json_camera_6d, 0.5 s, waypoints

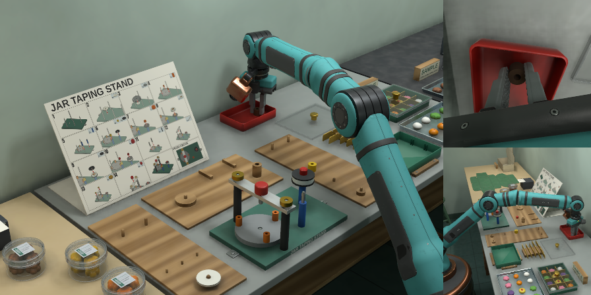R 116 -124 2290, 0 88 48, 91 20 -36, 21. Base. Camera 997, 0 -88 -48
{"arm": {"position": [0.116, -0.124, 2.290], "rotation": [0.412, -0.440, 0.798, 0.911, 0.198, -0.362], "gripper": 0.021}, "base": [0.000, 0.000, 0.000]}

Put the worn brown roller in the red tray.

{"arm": {"position": [0.116, -0.131, 2.286], "rotation": [0.412, -0.439, 0.798, 0.911, 0.197, -0.362], "gripper": 0.033}, "base": [0.000, 0.000, 0.000]}
